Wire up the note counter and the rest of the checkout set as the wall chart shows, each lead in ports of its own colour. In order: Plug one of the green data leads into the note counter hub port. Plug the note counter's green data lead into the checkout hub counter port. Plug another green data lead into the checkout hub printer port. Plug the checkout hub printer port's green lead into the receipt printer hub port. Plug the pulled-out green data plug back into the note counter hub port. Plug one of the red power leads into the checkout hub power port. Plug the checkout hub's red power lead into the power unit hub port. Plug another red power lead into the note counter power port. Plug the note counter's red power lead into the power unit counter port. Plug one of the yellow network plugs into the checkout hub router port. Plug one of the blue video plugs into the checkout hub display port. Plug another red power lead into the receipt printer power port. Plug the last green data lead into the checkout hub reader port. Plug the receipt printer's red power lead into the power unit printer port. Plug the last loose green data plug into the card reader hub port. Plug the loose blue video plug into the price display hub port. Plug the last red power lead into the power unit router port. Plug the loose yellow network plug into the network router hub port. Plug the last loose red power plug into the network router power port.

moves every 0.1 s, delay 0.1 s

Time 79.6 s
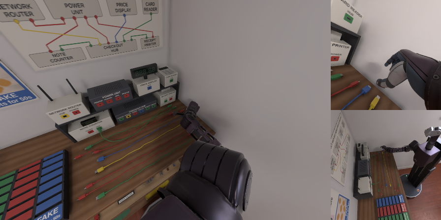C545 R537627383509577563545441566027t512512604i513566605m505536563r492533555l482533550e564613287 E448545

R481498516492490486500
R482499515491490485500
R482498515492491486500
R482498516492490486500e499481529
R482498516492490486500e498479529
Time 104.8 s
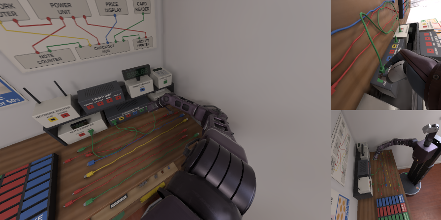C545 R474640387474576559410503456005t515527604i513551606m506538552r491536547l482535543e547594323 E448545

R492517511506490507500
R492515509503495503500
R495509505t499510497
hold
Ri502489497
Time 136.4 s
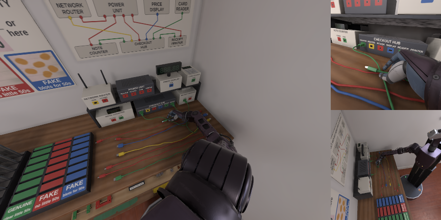C545 R505653379432573493458469585008t514525604i513555605m505537563r492534556l482533550e557611300 E448545

Rt497488501
Rt496489501
hold
R498502498t495489501
R497502497
R495502496t495490501
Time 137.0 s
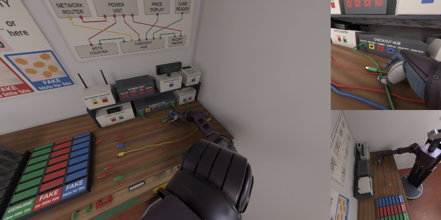C545 R504653379432573493458469585013t514521604i512557605m505537563r492534556l482533550e557611300 E448545

R493503495t495490501
R491503494
R490504494t496491501
R490504495t497492501
R491504495
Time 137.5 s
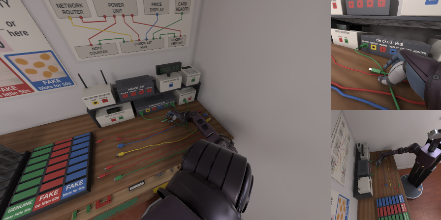C545 R501652377432573493458469585015t512520604i512557605m505537563r492534556l482533550e557612300 E448545

R494505496t497493501
R495505497
Rt497494501
Rt498494501
hold
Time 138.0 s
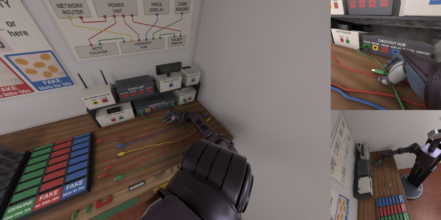C545 R500652377432573493458469585014t512520605i512557605m505537563r492534556l482533550e557612299 E448545

Rt498495501
Rt499504500i500497501
Rt500506500
Rt500506499i501496500
Rt499506500i501493500
Rt499505500i501493500
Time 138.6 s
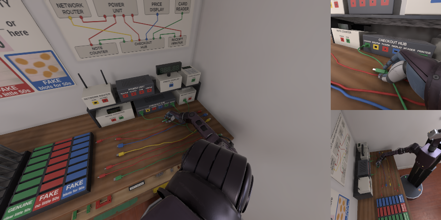C545 R500653376432573493458469585005t514527604i513553606m505537563r492534556l482533550e557612299 E448545

Rt498504500
Ri500496500
Rt499508497i502489496m500500499r500500499l500500499
Rt500516494i503481493m500500497r500500497l500500498
Rt501519492i504479491l501500498
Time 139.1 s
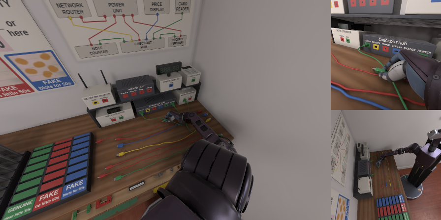C545 R500653376432573493458469585000t514530605i513548606m505537562r492534555l482533550e557612299 E448545

Rt499513496i502486495m500500497l501500498
Rt499510497i502488496m500500497r500500498l501501498
Rr500500498
Rm500500497r500500498l500500498
Rr500500498l500500498
hold
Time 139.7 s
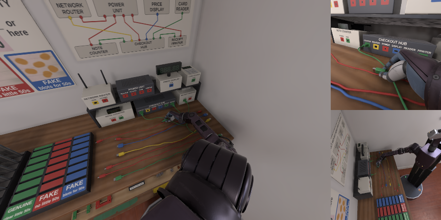C545 R500653376432573493458469585000t514531605i513548606m505537556r492534551l482534546e557612299 E448545

R500498499498501500500m500500498r500500498l500500498
R500494500496502499500
R499492500492503498500m500500498r500501498l500500498
R499493501488506497500e515481512
R499496500484507497500e515477515
R499497500483508497500m500501499r499501499l500501499
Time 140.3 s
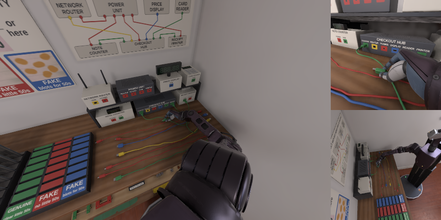C545 R500651376434574487463483591000t514530605i513548606m506537554r492534548l482534543e563605303 E448545

R499497501483508496500
R499498501483508496500
R499498501483508497500m500500499r500501499l500501500
R499500500483507497500
R499500500483507496500
